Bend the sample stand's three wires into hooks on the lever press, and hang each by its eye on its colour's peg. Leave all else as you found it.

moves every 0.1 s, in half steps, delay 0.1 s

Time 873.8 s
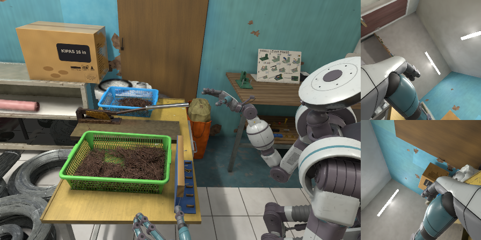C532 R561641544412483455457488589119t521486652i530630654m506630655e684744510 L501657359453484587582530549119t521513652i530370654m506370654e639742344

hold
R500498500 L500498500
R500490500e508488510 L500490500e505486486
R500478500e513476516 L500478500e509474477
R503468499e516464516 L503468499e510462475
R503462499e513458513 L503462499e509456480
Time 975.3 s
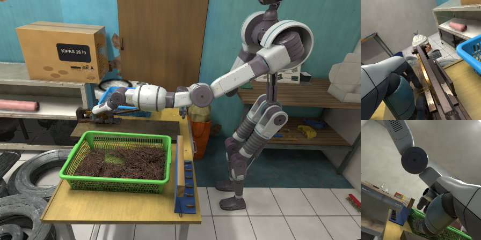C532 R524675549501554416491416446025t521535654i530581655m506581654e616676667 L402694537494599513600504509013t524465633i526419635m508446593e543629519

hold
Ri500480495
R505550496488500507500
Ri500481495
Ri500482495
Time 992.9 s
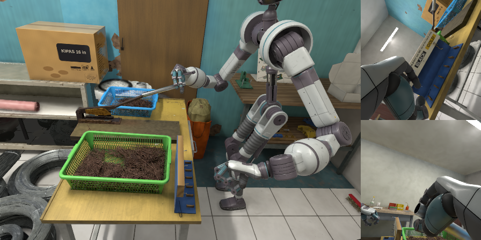C532 R516632548515548414467420450024t521535653i530580654m506581654e596669672 L562678408450584479582538458011t524464633i526420635m508446593e701646471

L508516438524472482500
L492518444525474481500
L474520453525474481500
L455522460527476482500
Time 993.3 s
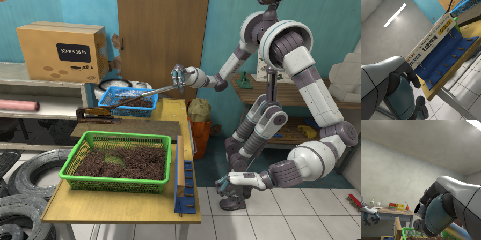C532 R516632548515548414467420450024t521535653i530580654m506581654e596669672 L563681397465593487593533481011t524464633i526420635m508446593e698640462

L439528468528478480500
L421530473528480480500
L407534480528480480500
L395538487528480480500
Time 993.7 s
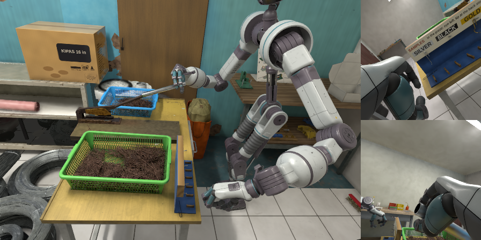C532 R516632548515548414467420450024t521535653i530580654m506581654e596669672 L551688391479598503598521501011t524464633i526420635m508446593e685635448

L394536489528482480500
L399532489527484482500
L416526492522486486500
L436520495515490488500
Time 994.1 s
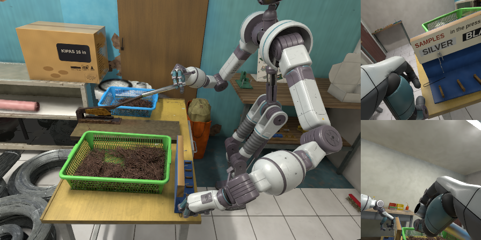C532 R516632548515548414467420450024t521535653i530580654m506581654e596669672 L530695389491597521598506516011t524464633i526420635m508446593e661632437

L461512497509494494500
L480504501
L496502502
hold
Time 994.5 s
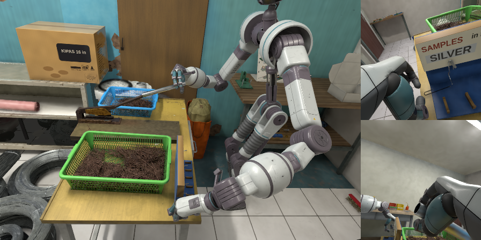C532 R516632548515548414467420450024t522535653i530580654m506581654e596669672 L523697389494596526598501520011t524464633i526420635m508446593e648632435

hold
L492514509
L483526518
L482532519
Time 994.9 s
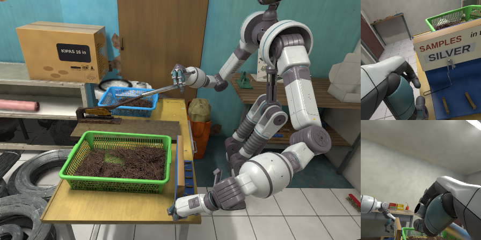C532 R516632548515548414467420450024t521535653i530580654m506581654e596669672 L523698390493596526598501520011t524464633i526420635m508446593e648632436

L487526513
L493520507
L498516503
hold
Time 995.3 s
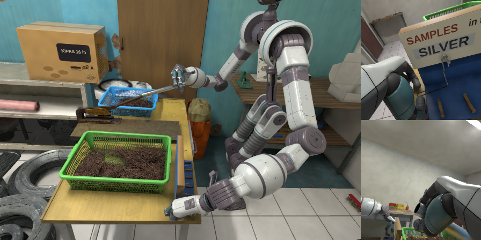C532 R516632548515548414467420450024t522535653i530580654m506581654e596669672 L520704392493596526598501520011t524464633i526420635m508446593e646635438

hold
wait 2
Lt500497500i500503500
Rt499504499 Lt500495500i500505500
hold
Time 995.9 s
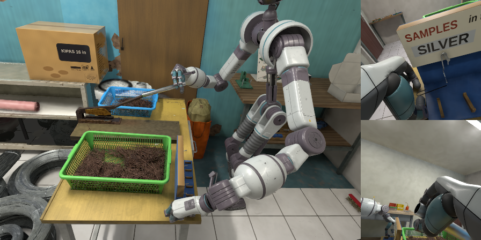C532 R516632548515548414467420450024t522535653i530580654m506581654e596669672 L520704392493596526598501520009t524463633i526421635m508446593e645636438

Li500505500
Li500505500
Lt500498500i500505500
Rt499504500 Lt500497501i501505500
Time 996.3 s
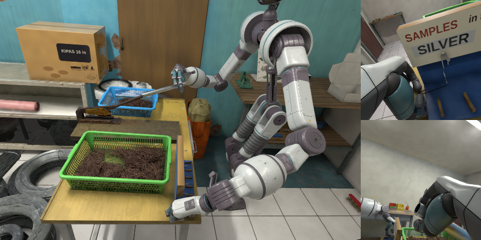C532 R516632548515548414467420450024t521535653i530580654m506581654e596669672 L520704392493596526598501520002t524459633i527427635m509446593e645636438

Lt500496501i501505500
Lt500496500i501505500
Lt500495500i499500500
Lt500500499i500501499
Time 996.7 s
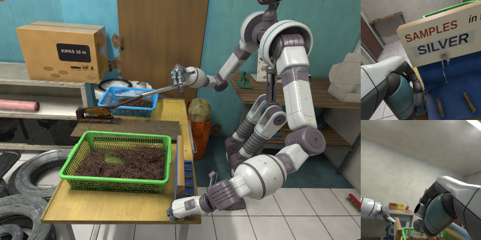C532 R516632548515548414467420450025t521534654i530580654m506581654e596669672 L520704392493596526598501520000t524456634i528432636m509446593e645636438

Lt501498498i501503498m500500498
Lt501498498i501505497m500501496
Rt500506498 Li501504498
L503492499m500500496
